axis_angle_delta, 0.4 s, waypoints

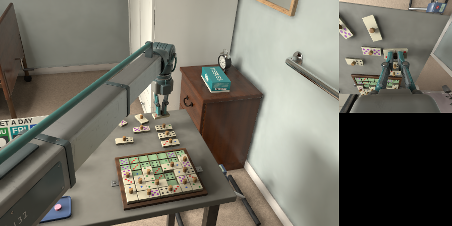R 475 -811 871, 0 0 -100, -35 -94 0, 11. Base. Camera -230 -140 1485, 59 -60 -54, -69 -72 4

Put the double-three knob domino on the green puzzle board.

position: -8.8 8.4 1.0; rotation: 0.00 0.00 1.00 35.3; gripper: 0.7
base: 0.0 0.0 0.0
